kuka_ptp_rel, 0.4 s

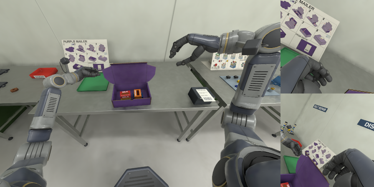R joints 48 73 -19 99 93 -90 -3, 470 -190 1159, 30 50 -81, 58 58 57, 26, tips 15 26 124, 21 68 125, 4 68 125, -13 69 122, -28 71 109. L joints 45 56 -44 78 66 -51 50, 686 224 984, 38 -83 -42, -91 -41 -1, 27, tips 15 -26 124, 21 -67 125, 4 -68 125, -12 -68 122, -27 -70 109. Torso joints 465. Base. Head -6 45. Camera 117 -7 1329, 71 -7 -71, -10 -99 0

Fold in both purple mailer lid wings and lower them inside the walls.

R: PTP_REL {A1 -0.08, A2 0.02, A3 -0.09, A4 -0.06, A5 -0.08, A6 0.06, A7 -0.01}
R: GRIP(26.3)
L: PTP_REL {A1 -0.04, A2 0.02, A3 0.03, A4 -0.19, A5 0.10, A6 0.04, A7 -0.14}
L: GRIP(26.7)
SET_base({forward -0.1, left -0.3, turn_left -0.01})
